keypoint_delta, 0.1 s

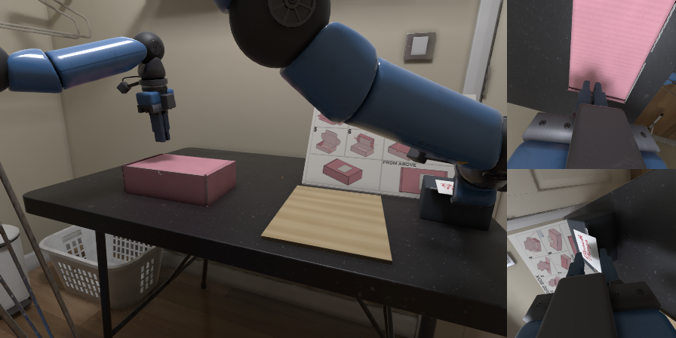R 404 173 517, 42 50 76, -24 87 -44, 32. L -248 117 771, 5 99 13, -35 14 -93, 9. Base. Camera 259, 0 26 97, 100 -1 0

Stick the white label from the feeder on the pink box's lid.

R501498501493526487507476512 L500500500498500496501499504 B500500499
